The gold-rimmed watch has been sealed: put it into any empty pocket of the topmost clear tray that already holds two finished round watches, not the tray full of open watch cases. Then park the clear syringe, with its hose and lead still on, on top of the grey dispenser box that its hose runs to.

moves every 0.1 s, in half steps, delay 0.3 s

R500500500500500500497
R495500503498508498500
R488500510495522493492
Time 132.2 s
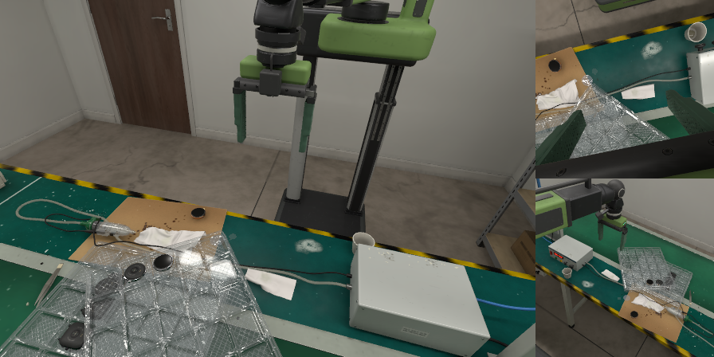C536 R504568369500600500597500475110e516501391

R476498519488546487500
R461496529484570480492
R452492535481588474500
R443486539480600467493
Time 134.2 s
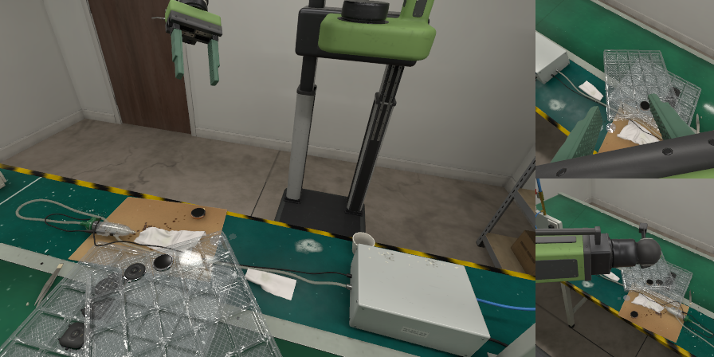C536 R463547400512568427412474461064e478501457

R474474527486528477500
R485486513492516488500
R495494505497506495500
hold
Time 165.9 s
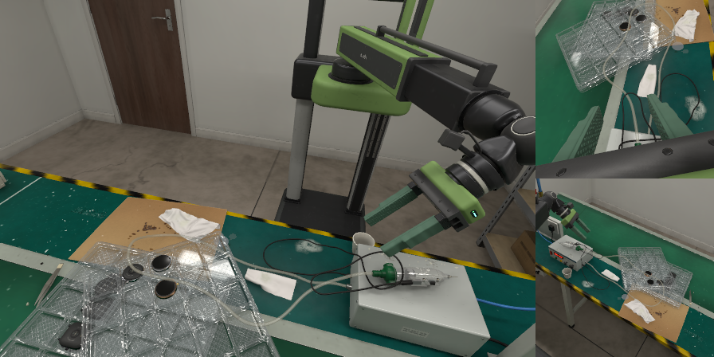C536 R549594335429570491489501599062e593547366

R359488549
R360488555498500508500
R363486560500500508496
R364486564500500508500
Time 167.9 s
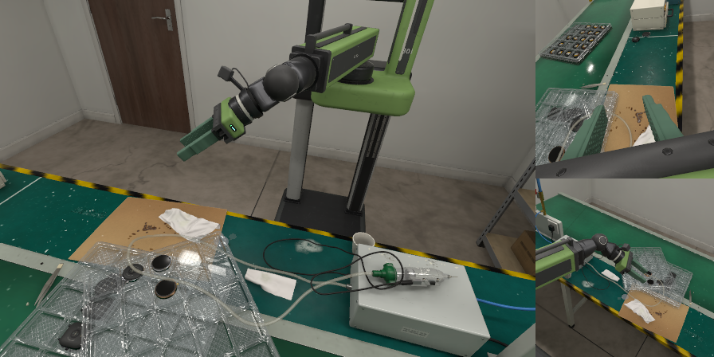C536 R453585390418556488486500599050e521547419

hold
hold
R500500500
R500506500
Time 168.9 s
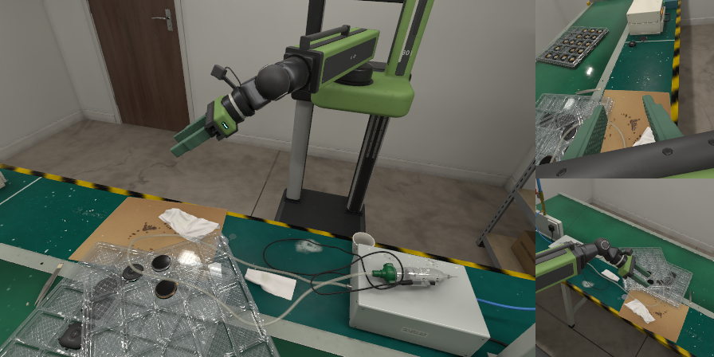C536 R449586393417555489486500599050e518549421

R500574500e496562497
R500570500e498562498
R500572500e498562498
R500570500e498562498
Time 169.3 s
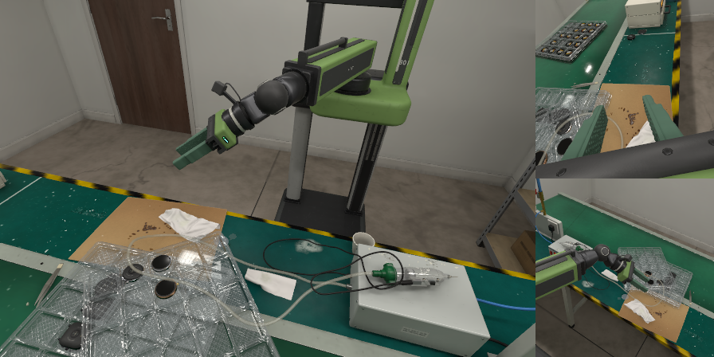C536 R449595393418556489486500599050e518558421

R500568500e500562498
R500570500e500562498
R500568498e500562498
R500570498e500562498
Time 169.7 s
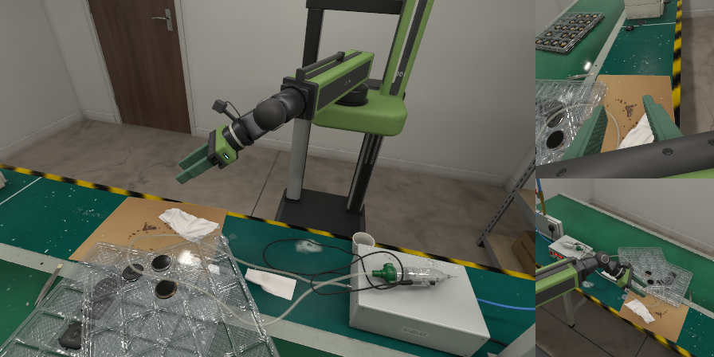C536 R449606393418557489486500599050e518568421

R500568500e500562498
R500568500e500562500
R500566500e500562500
R500568500e500562500
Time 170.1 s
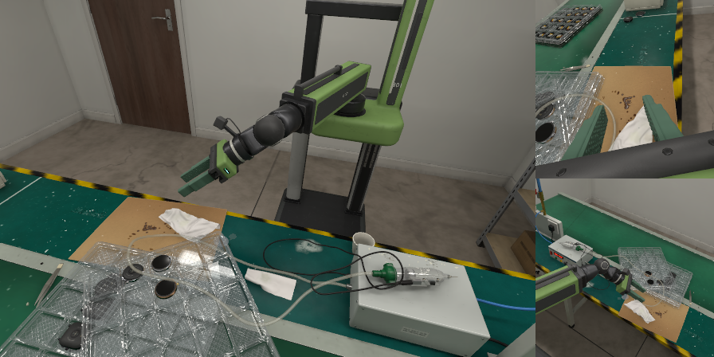C536 R449616393418557489486500599050e518578421

R500566500e500562500
R500560500e504562501
R500548500e504554501
R500532500e504538499
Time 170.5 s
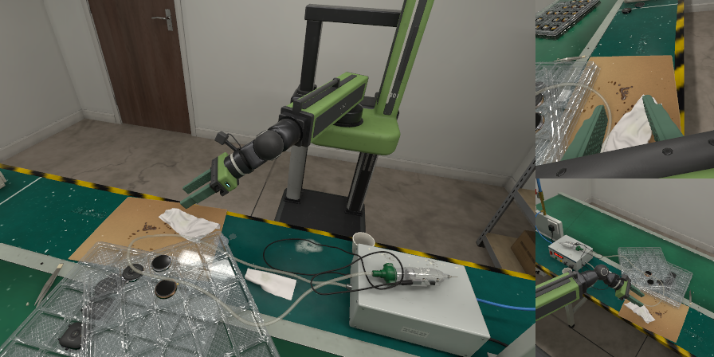C536 R449626393418557489486500599050e518588421

hold
hold
hold
hold
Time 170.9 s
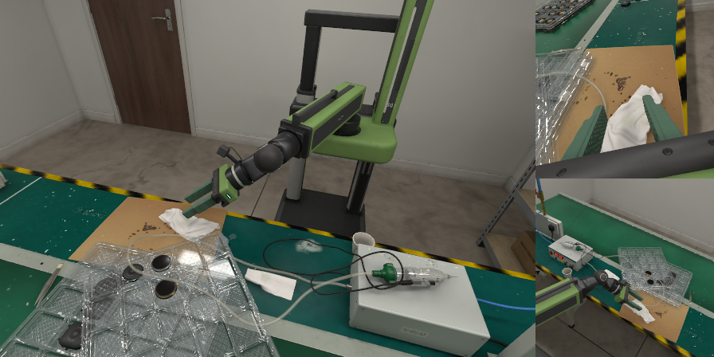C536 R449634393418555489486500599050e518597421

R492512498501500494500
R484526499501500486500
R474546497503500476500
R470558498503500468500
R476558499504500468500
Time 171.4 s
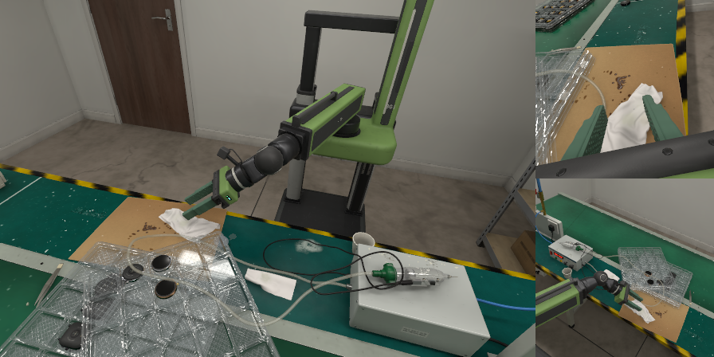C536 R449635393418556489486500599050e518597421

R484548499504500472500
R492532498502500480500
R496520499
R498512500502500492500
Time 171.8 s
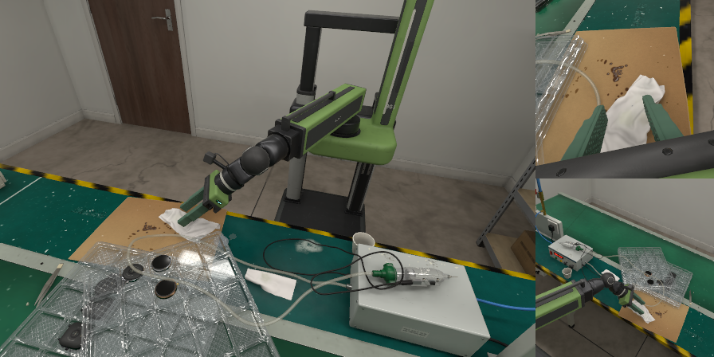C536 R445642392426567490487500599050e509597419

hold
hold
hold
hold
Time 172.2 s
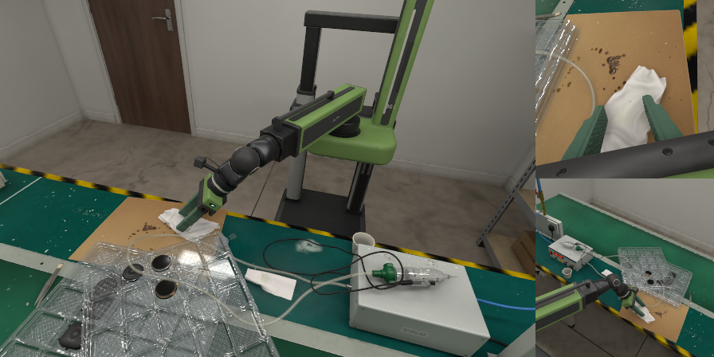C536 R444646392432573491487500599050e505597418

R500502500500500500490
R500500500500500500490
R500502500498500500490
R500502500498500500490
R500502500498500500490
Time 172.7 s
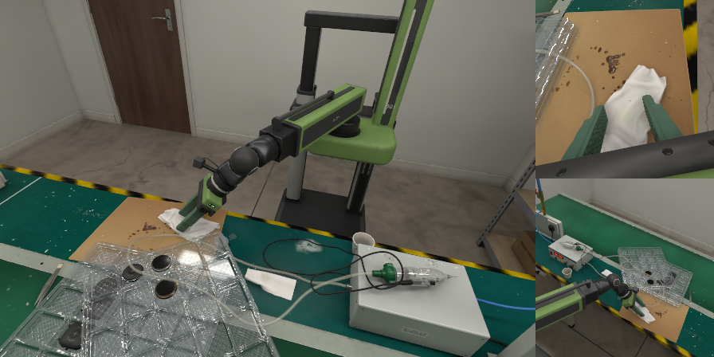C536 R444646392433573491486500599045e505597418

R500502498500500500490
R500502498500500500490
R500502498500500500490
R498502498500500500492
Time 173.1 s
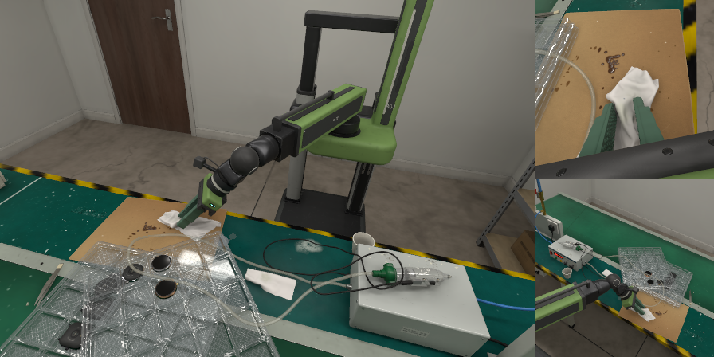C536 R444646393433573491486500599025e505597418

R498502500500500500495
hold
hold
hold
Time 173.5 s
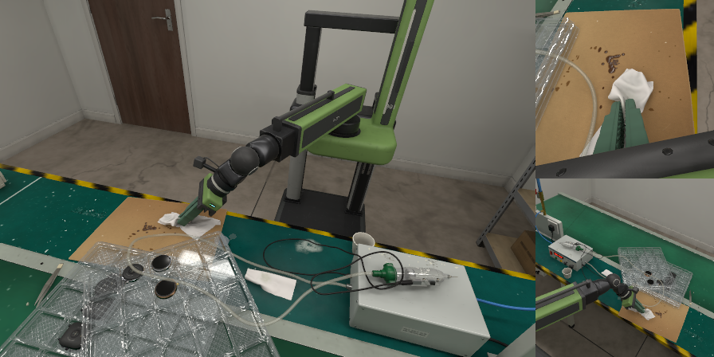C536 R444646393432573491486500599005e505597418

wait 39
R499492496499500504500
R497484493498496510500
R493470484496490518500
R489460475496482522500
R483462464494474521500
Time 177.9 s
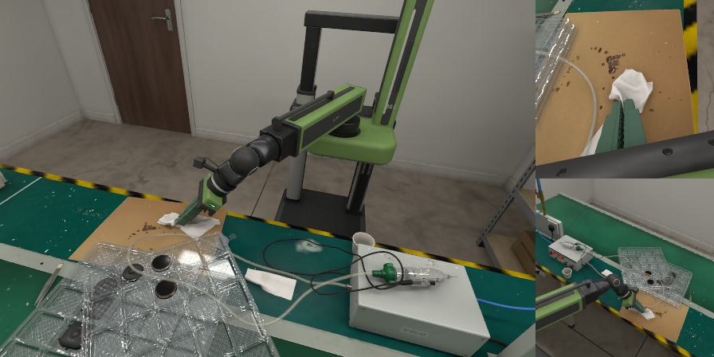C536 R444646392432573491486500599003e505597418

R477470454495466515500
R474488448497462505500
R472504449500462498500
R478518459504472491500
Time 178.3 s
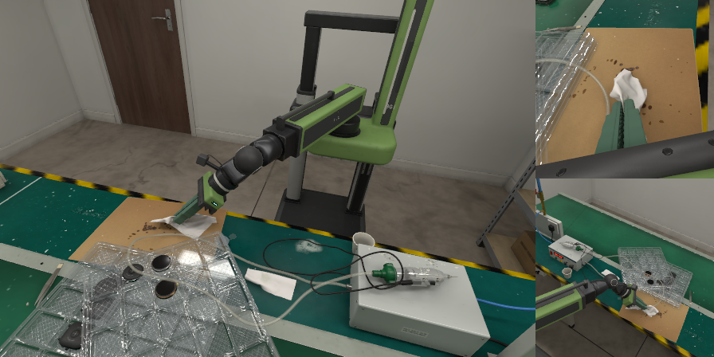C536 R442641388426565482477500597003e507597420

R485526472507480485500
R493524486505490487500
R497518493504494491500
R500510498501498494500
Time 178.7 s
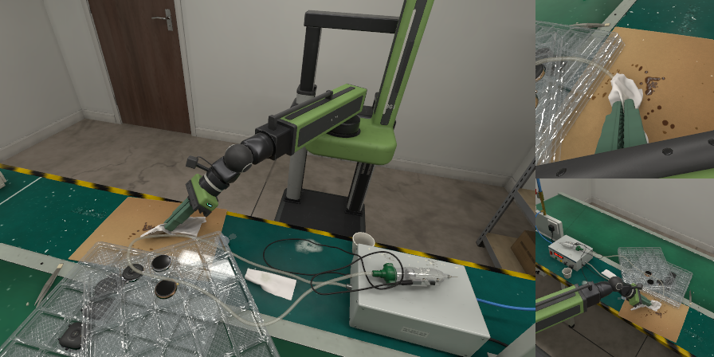C536 R438642381431566470460500592003e501597421

R500504498501500496532
R500502500500500498500
hold
hold
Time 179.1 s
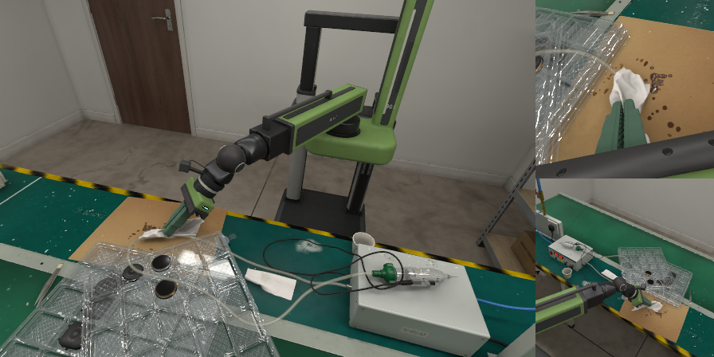C536 R437644380436570469457500590003e497597420

hold
hold
hold
hold
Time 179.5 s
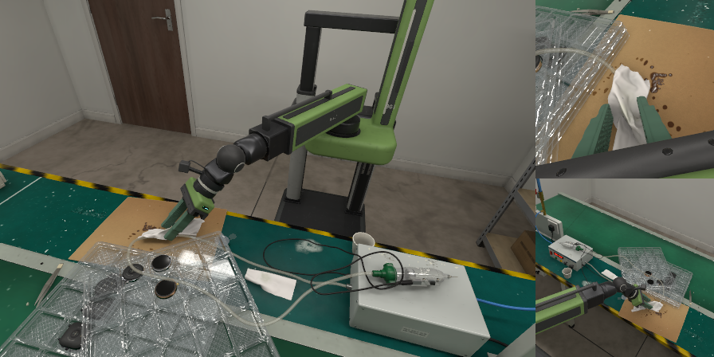C536 R437645380436570469457500590035e497597419

R500500500500500500465
hold
hold
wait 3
R500496500500502502500
